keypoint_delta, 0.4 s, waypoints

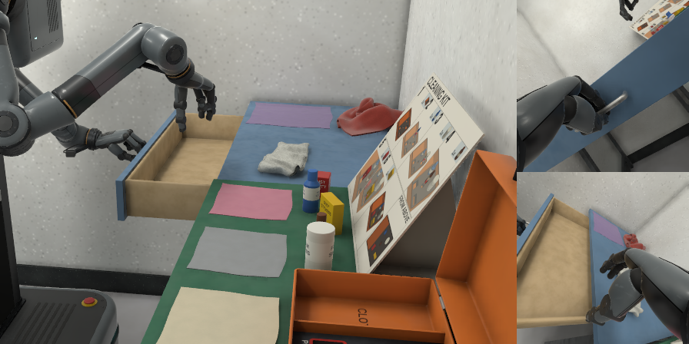R -138 414 1411, 4 100 8, 52 -9 85, 72, tips 17 2 124, 28 91 124, 6 91 125, -13 41 67. L -325 630 1709, 72 69 -7, -69 72 6, 0, tips 16 -46 121, 24 -55 123, 6 -53 122, -13 -42 56. Base. Camera 1336, 1 36 93, 100 -3 0

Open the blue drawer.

R499500499501500500501500500t500500500i500500500r500500499 L488496499500500500500501500t505482491i499510496m500508496r500499500 B500500500
